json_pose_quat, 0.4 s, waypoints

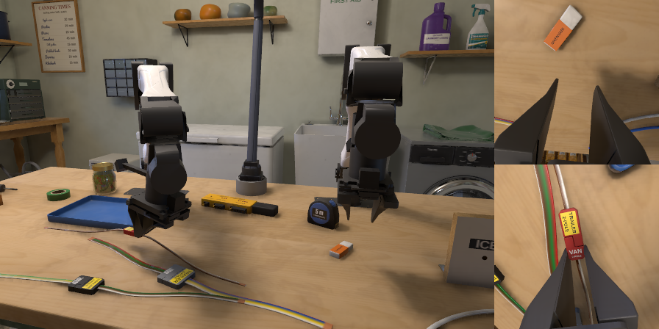R 417 -175 44, -5 -18 -98, -94 35 -1, 16. L 406 259 101, -3 1 -100, 13 99 1, 39. Camera 985 130 333, -96 -14 -24, -15 99 0
{"right": {"position": [0.417, -0.175, 0.044], "rotation": [0.072, 0.565, -0.820, 0.057], "gripper": 0.016}, "left": {"position": [0.406, 0.259, 0.101], "rotation": [0.017, -0.064, -0.998, -0.005], "gripper": 0.039}}

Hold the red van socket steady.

{"right": {"position": [0.384, -0.192, 0.083], "rotation": [0.045, 0.395, -0.917, -0.021], "gripper": 0.006}, "left": {"position": [0.410, 0.156, 0.110], "rotation": [-0.102, -0.268, -0.958, -0.017]}}
